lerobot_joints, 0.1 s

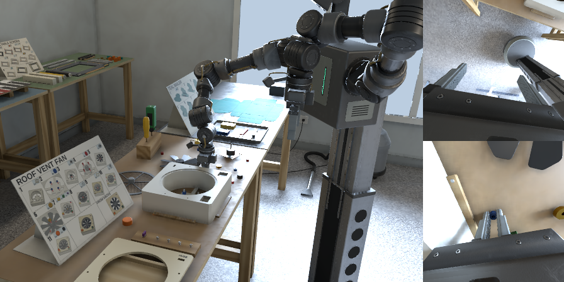R joints 68 39 -112 98 -56 -22 5, 422 -293 12, 0 0 -100, -63 -78 0, 14. L joints 142 46 -121 130 -75 32 -49, 398 316 456, 0 0 -100, -61 -79 0, 110. Torso joints 929. Base. Camera 1057 1299 878, -35 -86 -38, -93 37 3
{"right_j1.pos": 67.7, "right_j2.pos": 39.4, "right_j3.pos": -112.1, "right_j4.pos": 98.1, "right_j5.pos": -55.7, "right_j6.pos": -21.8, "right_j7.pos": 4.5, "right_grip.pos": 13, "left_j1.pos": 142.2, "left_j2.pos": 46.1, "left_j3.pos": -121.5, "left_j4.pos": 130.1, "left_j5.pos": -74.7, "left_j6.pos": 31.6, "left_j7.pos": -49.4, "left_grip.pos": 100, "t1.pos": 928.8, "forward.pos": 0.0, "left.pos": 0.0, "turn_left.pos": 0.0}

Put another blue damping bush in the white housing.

{"right_j1.pos": 70.0, "right_j2.pos": 39.7, "right_j3.pos": -112.9, "right_j4.pos": 100.7, "right_j5.pos": -56.9, "right_j6.pos": -21.3, "right_j7.pos": 6.9, "right_grip.pos": 0, "left_j1.pos": 142.1, "left_j2.pos": 46.2, "left_j3.pos": -121.5, "left_j4.pos": 130.3, "left_j5.pos": -74.6, "left_j6.pos": 31.3, "left_j7.pos": -49.3, "left_grip.pos": 100, "t1.pos": 930.5, "forward.pos": 0.0, "left.pos": 0.0, "turn_left.pos": 0.0}
